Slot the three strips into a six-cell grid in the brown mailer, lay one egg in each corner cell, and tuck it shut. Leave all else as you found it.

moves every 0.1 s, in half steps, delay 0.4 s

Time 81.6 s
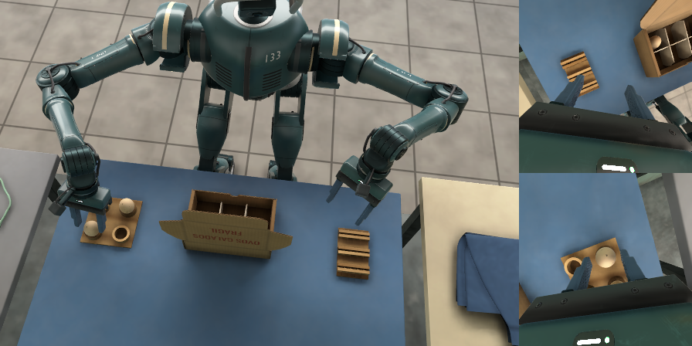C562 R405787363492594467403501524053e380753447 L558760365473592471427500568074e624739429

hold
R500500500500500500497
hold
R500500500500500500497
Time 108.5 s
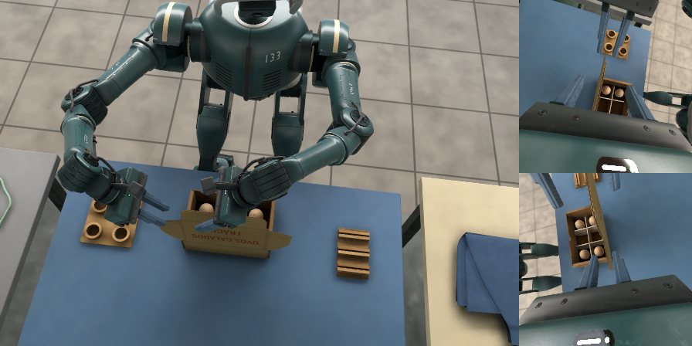C562 R458746354564577493489500401025e405740421 L477737355439579508512500599074e559725398

R533540498
R518524498
R506506498
hold
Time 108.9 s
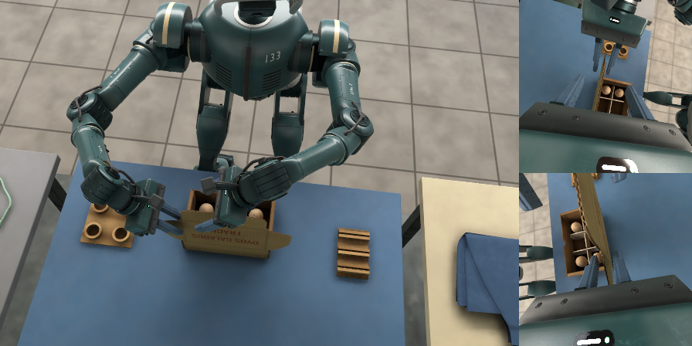C562 R467756353564577494489501401025e406745419 L477737355439579508512500599074e559725398

R500500500500500500494
hold
R500500500500500500494
hold
R500500500499500498495
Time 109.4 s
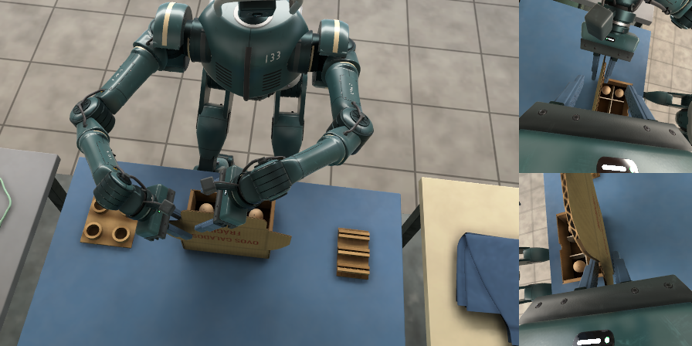C562 R471760352564576494489501401025e407748419 L477737355439579508512500599074e559725398

hold
R498500501500500500497
hold
R500500500500500500497
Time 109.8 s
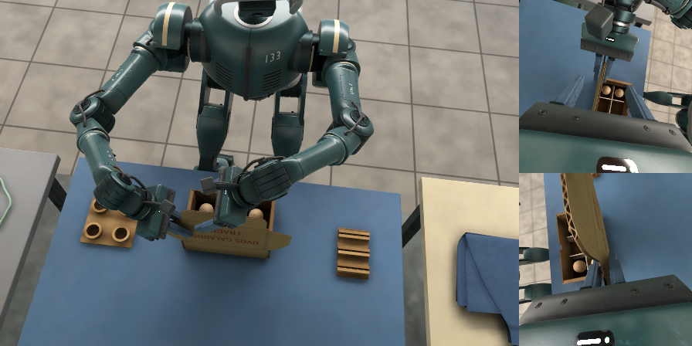C562 R471760352564577494489501401014e407748419 L477737355439579508512500599074e559725398

hold
hold
R500500500500500500504 L503500522500502500500
L503500543498504501500
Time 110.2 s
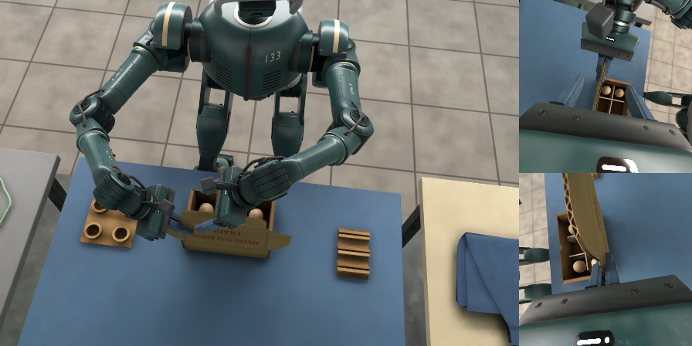C562 R471760353565576494489501401003e407748419 L477737355439579508512500599074e559725398

L504502547
L504504539
L504510534
L504516534
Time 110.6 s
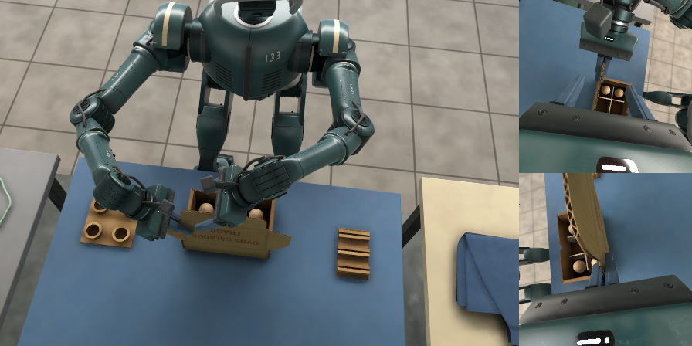C562 R471760352565576494489501401003e407748419 L477737357439579508513500599074e561726398

L504526532
L502532527
L502538520
L500542515
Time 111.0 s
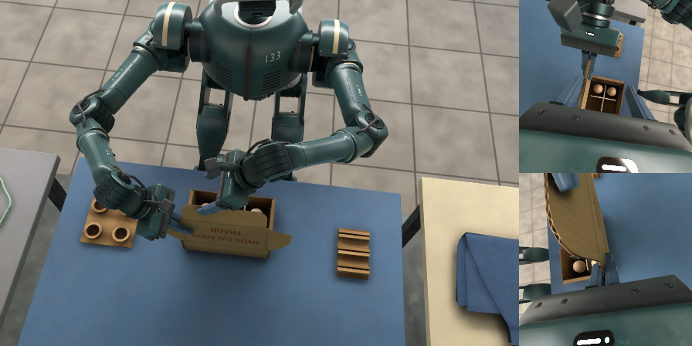C562 R471760353565576493490500401003e407749419 L478737365439579507513502599075e569728398

L500544508
L501540504
L500526500503500497500
L500514500
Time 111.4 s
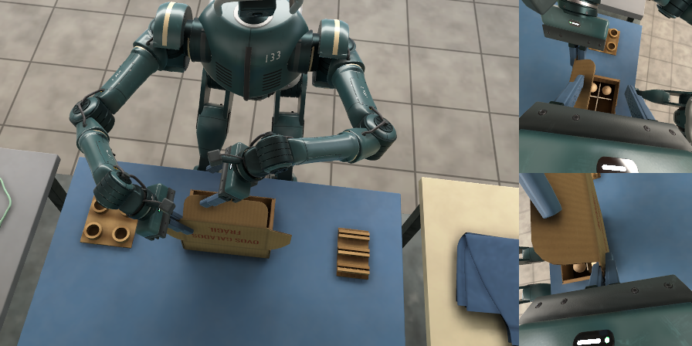C562 R471760353565576493490500401003e407749419 L479742371438578507514502599075e574731398

hold
hold
L501488497
L503466491
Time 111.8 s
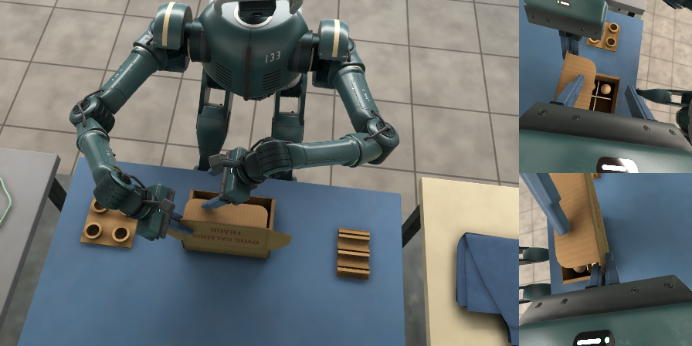C562 R471760353565576493490500401003e407749419 L479748372438578507514502599075e576735398

L514450477
L529448464
L556464464501500496500
L583486470500500494500
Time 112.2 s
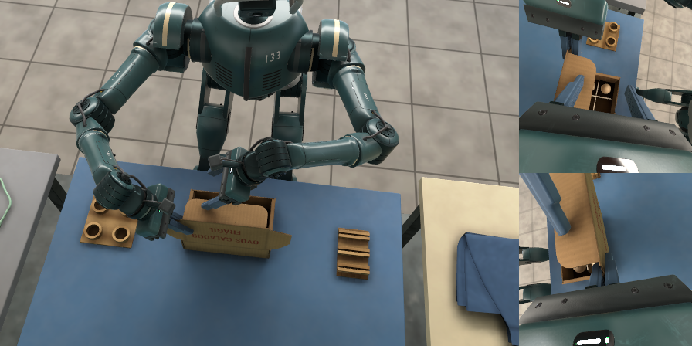C562 R471760353565576493489500401003e407749419 L479747372439579507514502599074e575734398

L597498474500500492500
R500500500500500500515 L599502476499500490500
L600502477499500490500
R498500501501500502500 L599504476499500490494
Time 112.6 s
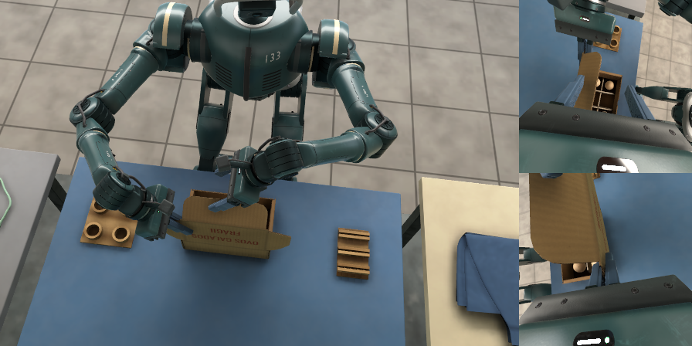C562 R471760352565576494489501401003e407748419 L486737366440580508514500599074e574729399

R488498502500500508500 L595512468499498490500
R473496502502500514500 L586522461500498487494
R465494502503500516500 L568534450500500485494
R464496505502498518500 L544544447499500484494
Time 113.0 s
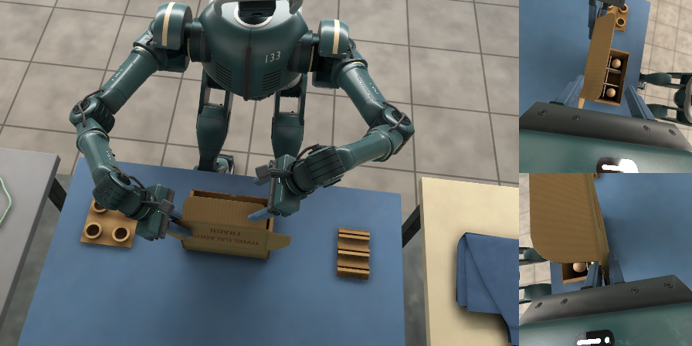C562 R471760352565576494489501401017e407748419 L507737360446584508514500599074e585729401

R462496506502498520500 L519546461498500488494
R464496505502500520500 L504536480498500494494
R468496504503500516500 L498520492499498498494
R474496504502500512500 L497506499500498500494
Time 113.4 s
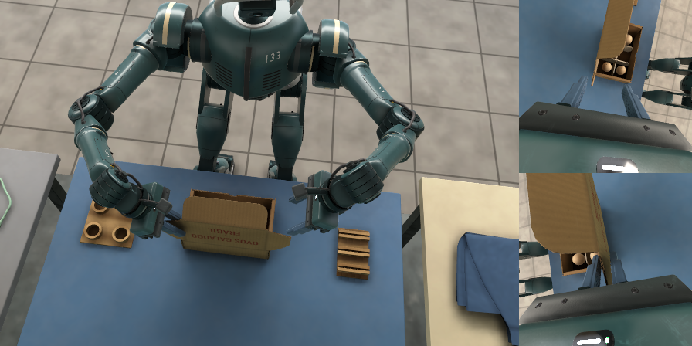C562 R466759353558581495489501401018e407745419 L526742351453588507513499599062e589729403

R484496503500500508500 L498500501500500500494
L500500500500500500494
L500500500500500500494
R502502499500500500494 L500500500500500500494
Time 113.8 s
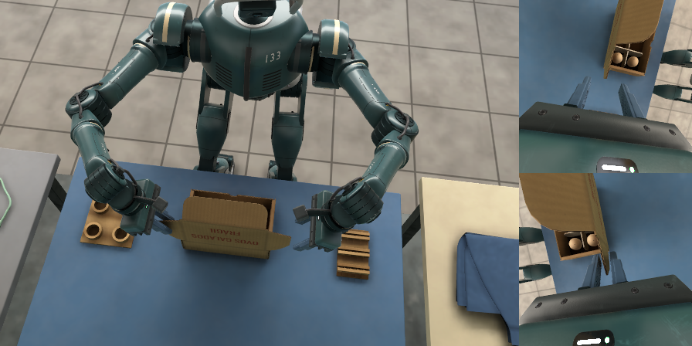C562 R458759354546589496490501401018e407741419 L529749346458591507513499599050e586731402

L500498500500500500494
R500500500 L500498500500500500494
R500500500500500500496 L498500501500500500493
hold
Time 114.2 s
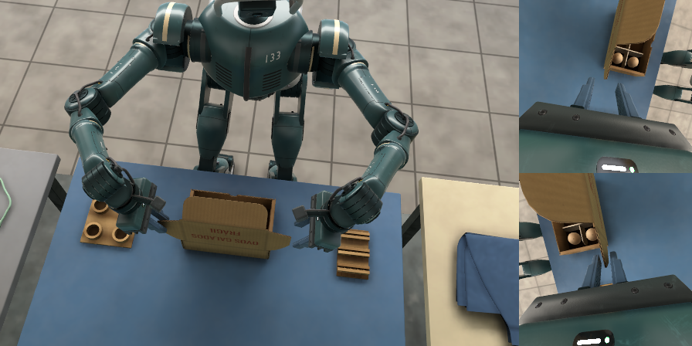C562 R456758354543590497490501401018e407740419 L528749346458591507513499599038e586731402

R500500500500500500497
hold
hold
hold
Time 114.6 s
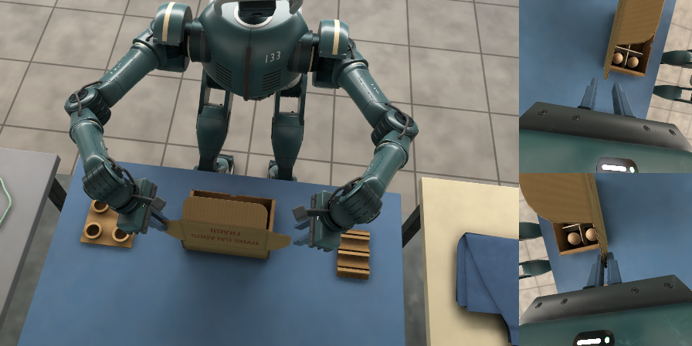C562 R456758354543590497490501401005e407740419 L528749346458591507513499599025e586731402

hold
R500500500500500500504 L490524503
L480548504497502499500
L476554505
L478546505
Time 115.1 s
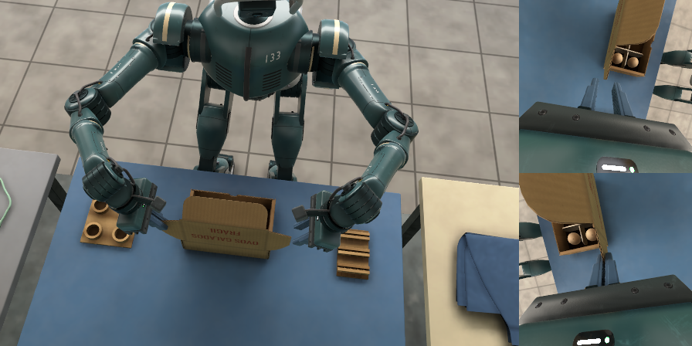C562 R456758354543590496490501401002e407740419 L528749346458591507513499599025e586731401

L488528502
hold
L500500500
L500500500500500500494
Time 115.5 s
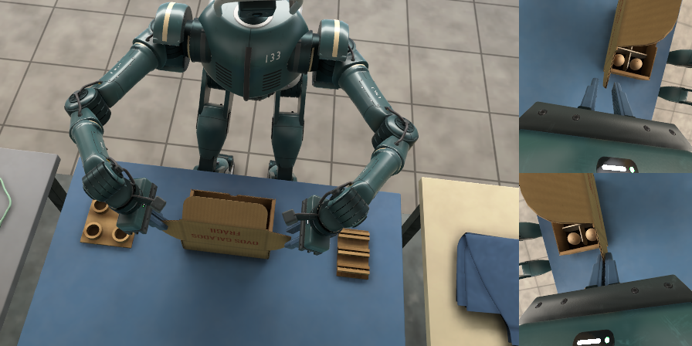C562 R456758354543590496490501401002e407740419 L524758347459591506514500599025e588735401

hold
L500500500500500500494
L500500500500500500494
L500500500500500500494
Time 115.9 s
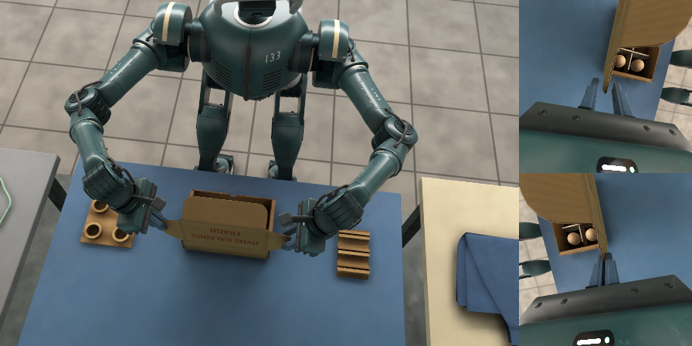C562 R456758354543590496490501401002e407740419 L523761347459591506514500599025e588737401

L500500500500500500495
L500500500500500500497
L500500500500500500497
hold
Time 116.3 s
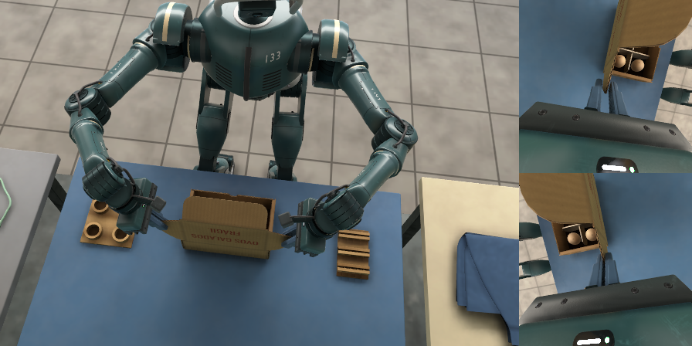C562 R456758354543590496490501401002e407740419 L523761347459591506514500599013e588737401

hold
hold
L500500500500500500497
hold
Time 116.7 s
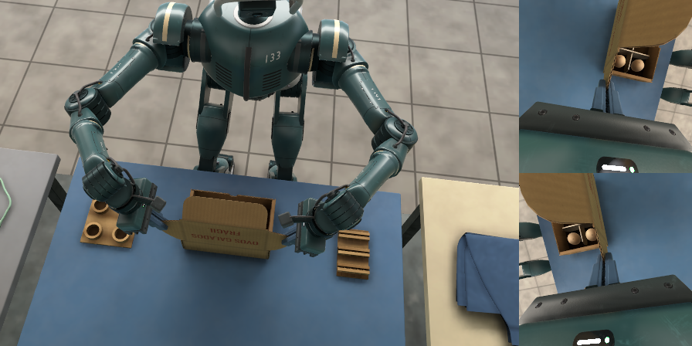C562 R456758354543590496490501401002e407740419 L523761347459591506514500599002e588737401

hold
R501500504500510500500 L501500504500488500504e514494506
R503500510500522500500 L500500508500478500500
R504500513497530499500 L501500510501470502500
R504500513497534499500 L499500511501466502500
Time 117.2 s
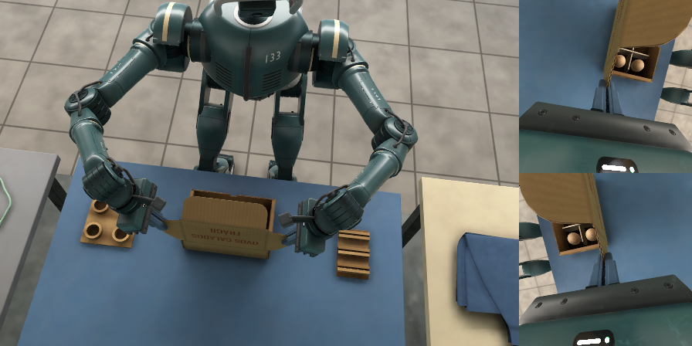C562 R456758354543590496490501401002e407740419 L523761347459591506514500599002e588737401

R504500513499534498500 L498500513501464502500
R506502513499536498500 L498500513501464502500
R507502510499536498500 L497500511503464501500
R507502510499536498500 L495500512502464499500
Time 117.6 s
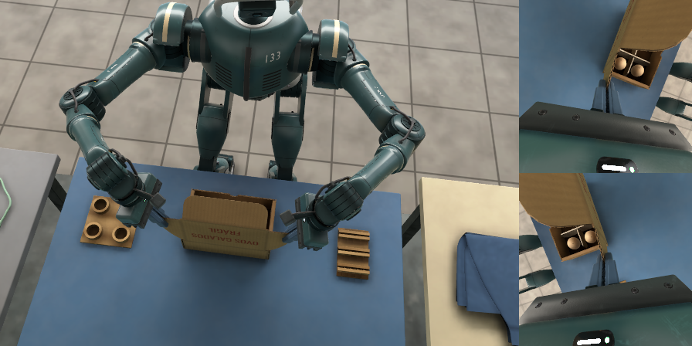C562 R457758356541590488472500404002e403741422 L523761349458591498496500600002e593737403

R507502510502536499500 L495500512502464499500
R509502510502536499500e489488512 L495500512502464499500
R509502508500536500500e492488509 L493498511502464499500
R509502508500536500500 L493498511502464499500
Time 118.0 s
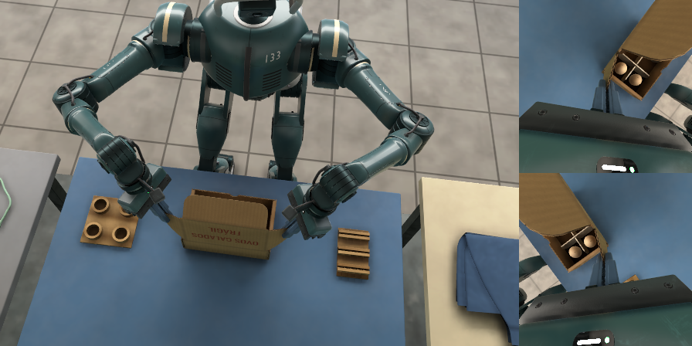C562 R458758359537590477447500415002e398742426 L523761352460591486469501595002e598737406

R511502507500536500500 L492500509503464501500
R511502507500536500500 L492500509503464501500
R513502507502536499500 L492500509502464499500
R512502505502536499500 L490500509502464499500
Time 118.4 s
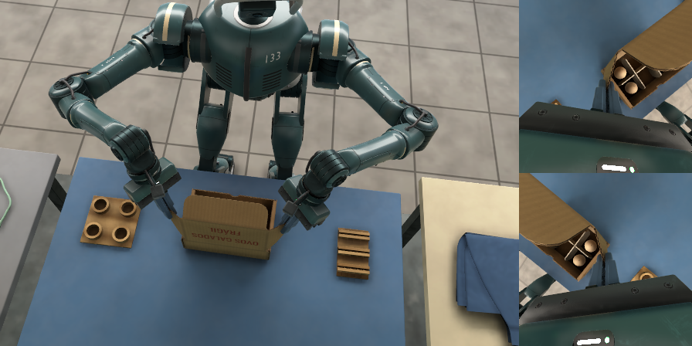C562 R459759361529590468426500433002e396740428 L521761354465591476444501583002e601735407

R512502505500536500500 L490500509503464501500
R511502503500536500500 L490498507503464501500
R511502503500536500500 L489498505502464499500
R511502503500536500500 L489500505502462499500
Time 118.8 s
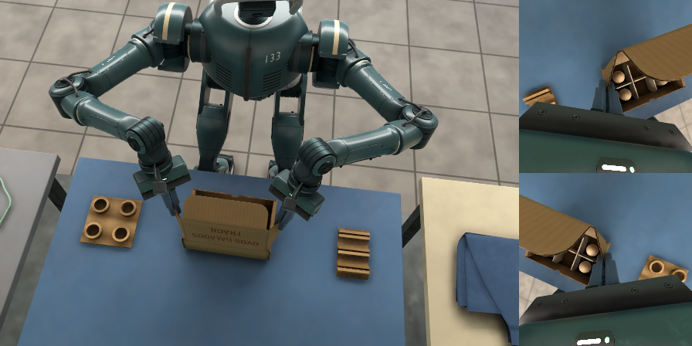C562 R462759363520590462410501456002e397738427 L520761356473590467424501565002e600733407

R513504502500536500500 L489500505503462501500
R513504502500536500500 L489500505501464502500e475480493
R512506505494534500500 L490502509494468502500
R511510509485530500500 L491506513485472505500
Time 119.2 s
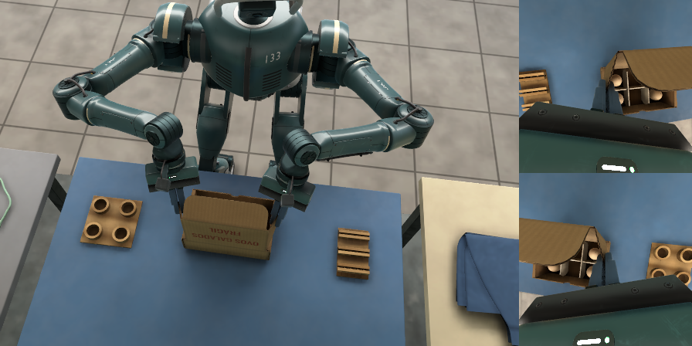C562 R464759364508590458402501482002e400736425 L517761358483590461409501542002e596730406

R509514516475520501500 L497512518476480505500
R505518522470510503500 L500516521470490505500
R503522524466504504500 L503518522466496504500
R503524522466502504500 L505520522466498504500
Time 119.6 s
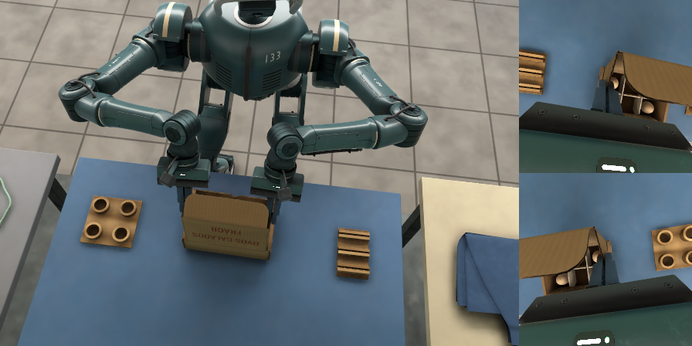C562 R467759364497589454400501508002e405733422 L515761359493588454401501517002e591726405

R502524520468500504500 L504522520468498504500
R500524521468500504500 L503522518470498503500
R501522516473500502500 L502518514473500502500
R502516512482500502500 L503514510482500502500
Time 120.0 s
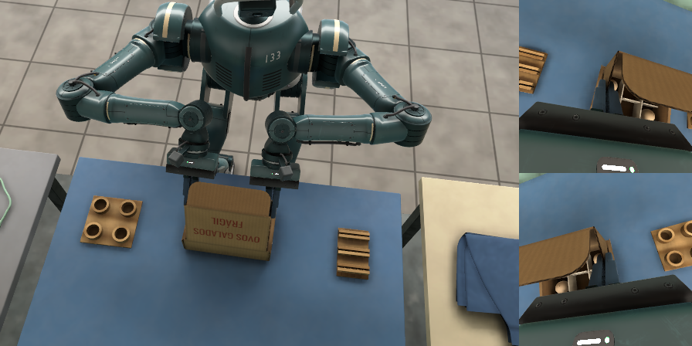C562 R469763369491574434401501515002e402735423 L515765364493574433401500511002e594728406

R500510506492500500500 L501508504492498500500
L500502500498498501500
hold
hold
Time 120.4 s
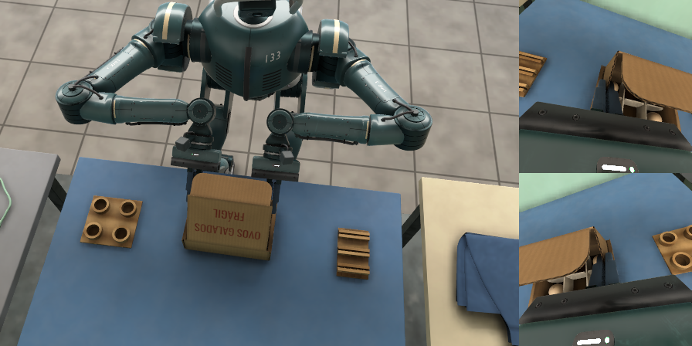C562 R469767373489557418401502515002e400739424 L515768368490556418401499511002e596731406

R501504502502500499518
Re498496501
hold
hold
hold
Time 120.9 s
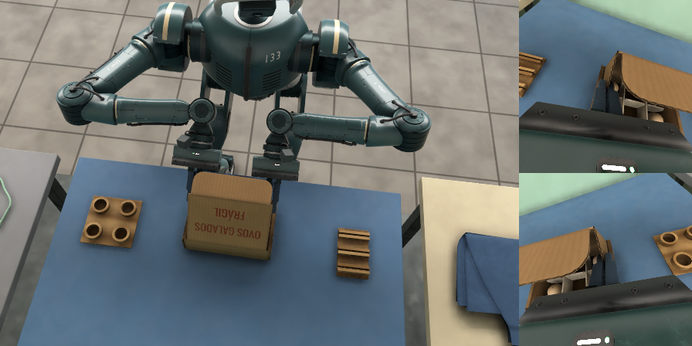C562 R469767373489554417401502515002e400740424 L515769368490554416401499511002e596732405

hold
R500490513
R504476534
R487470546
R453474544
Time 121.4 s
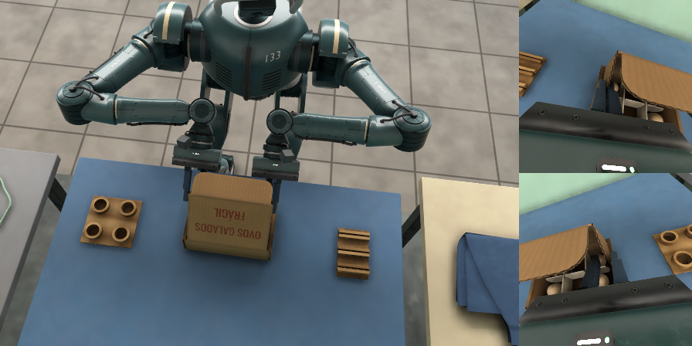C562 R469768373489555417401502515020e400739424 L515769368490555417401498511002e596732405

R438480530503494501540
R455484512509480503540
R479486498514470506540
R493486492514468506500
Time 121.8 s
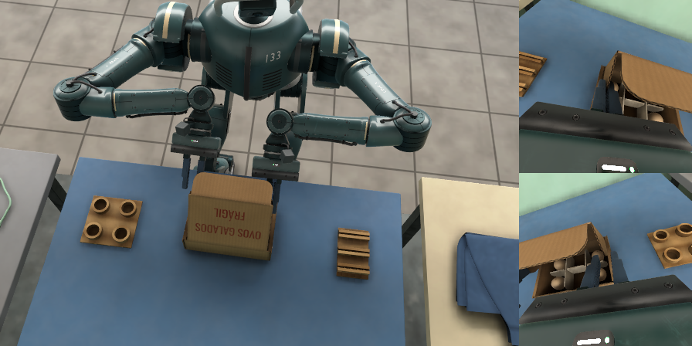C562 R467763381489555417401502515020e399737425 L516769368490554417401499511002e596732405

R501486491512468505500
R503486491512468505500e482490531
R502486493514468506500e488492523
R502486493514468506500e492496515
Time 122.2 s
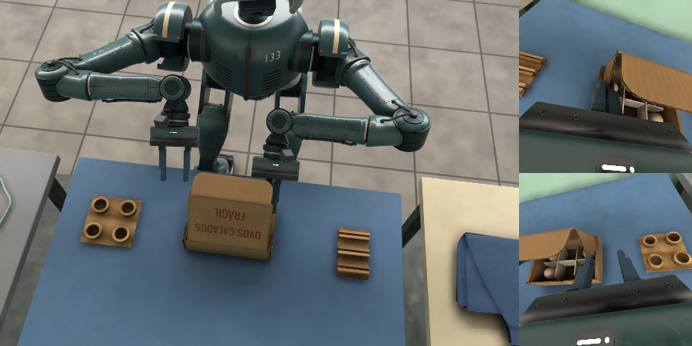C562 R459759383501561421400499498047e386737438 L515769368490554417401499510002e596732405

R502486493514468506500 L500500500
R502486493514468506500
R502486493514468506500
R502486493512468505500
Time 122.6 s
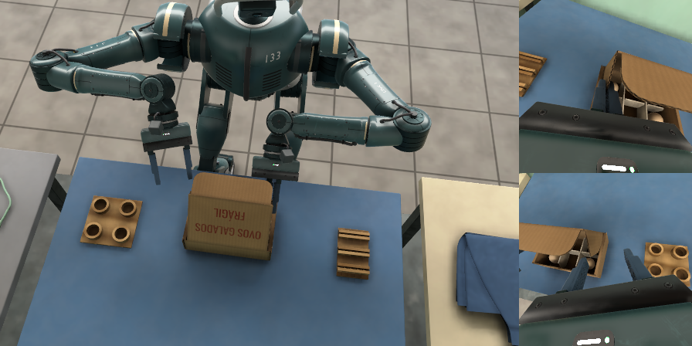C562 R459756381517569429404496474065e382736445 L515769368490554417401499511002e596732405

R500486494512466505500
R500486494514466506500
R500486494514468506500
R501486496513468507500
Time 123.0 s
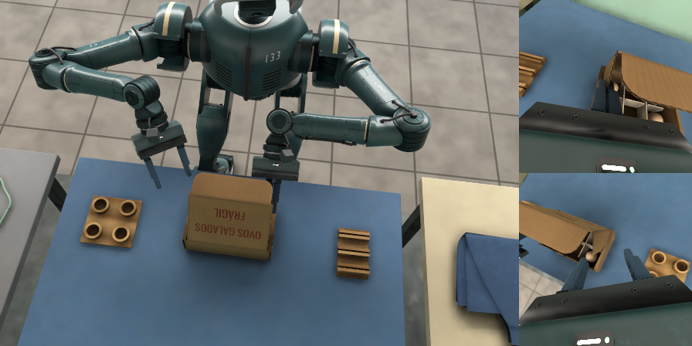C562 R460753380530577443413497451065e381735446 L515769368490554417401499511002e596732405

R503486495513468507500
R508486493514468506500
R520490492514468506500
R534496489513468507500
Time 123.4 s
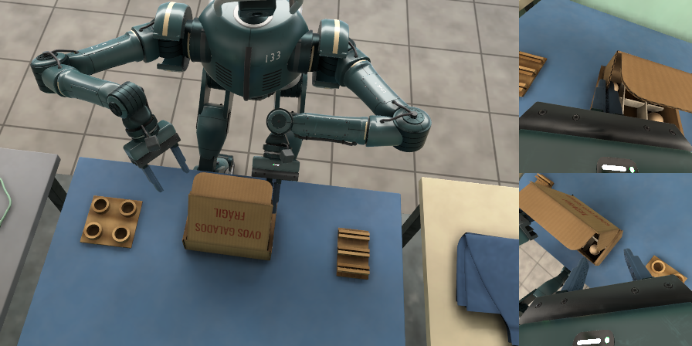C562 R460750379539583460429500430065e383735443 L515769368490554417401499511002e596732405

R550500485513468507500
R560502484514468506500
R564502482514468506500
R564502482513468507500
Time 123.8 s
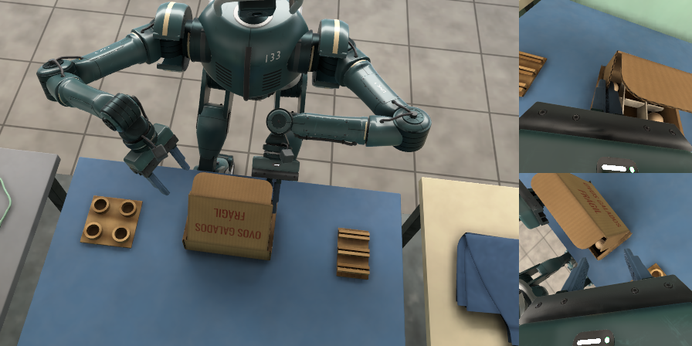C562 R463747377543588480448506415065e389733435 L515769368490554417401499511002e596732405

R564506482512470505500
R564508482512472505500
R557518487509478503500
R548530492505490503500
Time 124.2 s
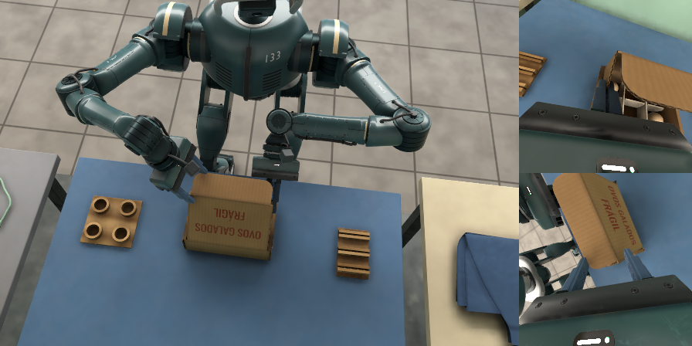C562 R476747374541591500471513405065e404730423 L515769368490555417401499511002e596732405

R531536492501498502500
R516536491
R504528492
hold
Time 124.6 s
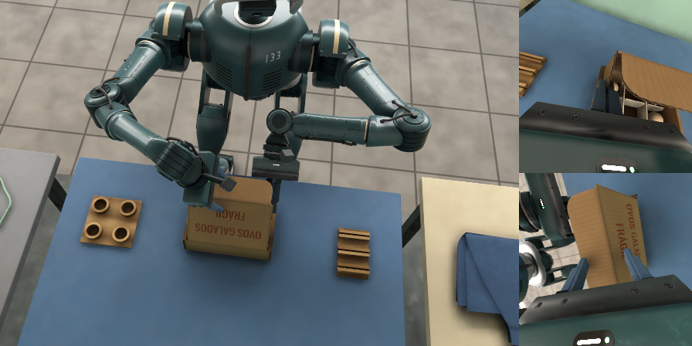C562 R489750370537592515489521403065e422729414 L516769368490554417401499511002e596732405

hold
R500502500
hold
L500500500500500500518
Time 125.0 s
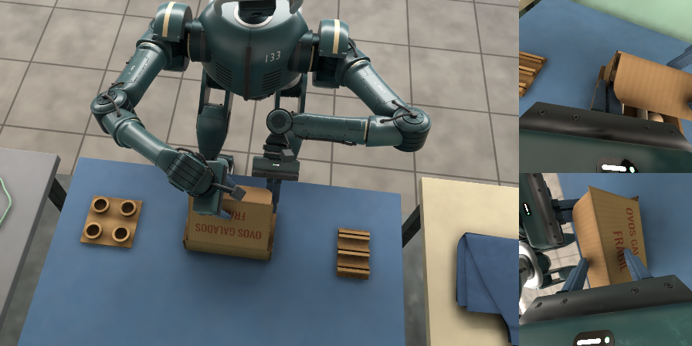C562 R492756369537592516489521403065e425732413 L516769368491554417401499510002e596732405

hold
hold
hold
hold
hold
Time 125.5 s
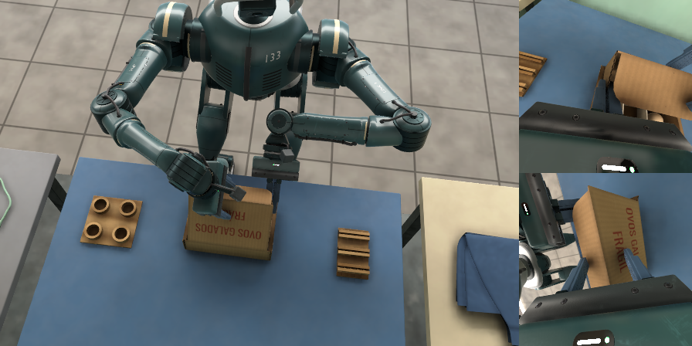C562 R492756369537592516489521403065e425732412 L516769368491554416401499510006e596732405

L502492512
L502476535e499478504
L524470543
L556474531
L567488506503508497540
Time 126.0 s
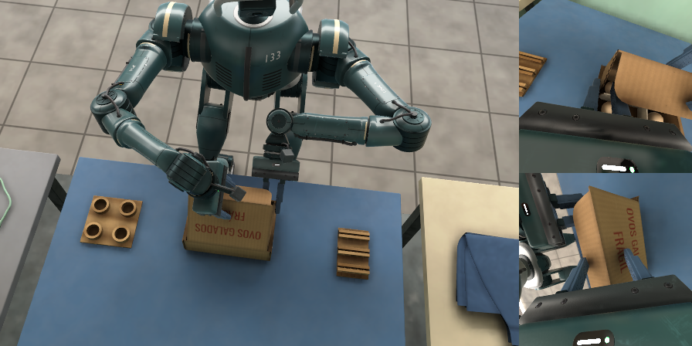C562 R493756369537592516489521403065e425732412 L516769368490554416401499510020e596732405

L551500482506522494540
R501504502 L529504466506530492540
R500510508 L513508462506532492540
R502516512497500499500e481504506 L503510463506534492532
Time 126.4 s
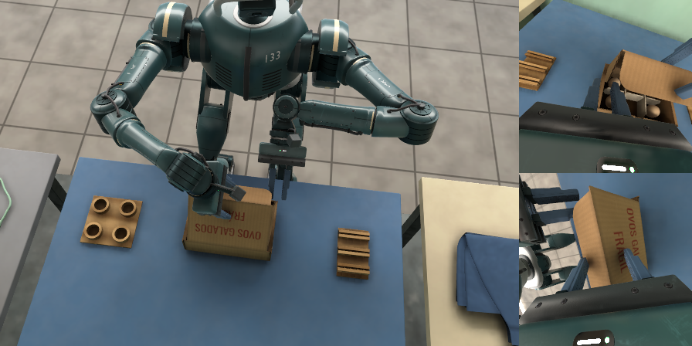C562 R492756369537592516489521403065e425732412 L522764375491554416401499510020e602729409

R500516513496500499500 L501508464506534492500
R500516513496500501500 L501506464506534492500e514502519
R499516511494500502500 L501508464506534492500e510498514
R500514508494500502500 L503508463505534490500
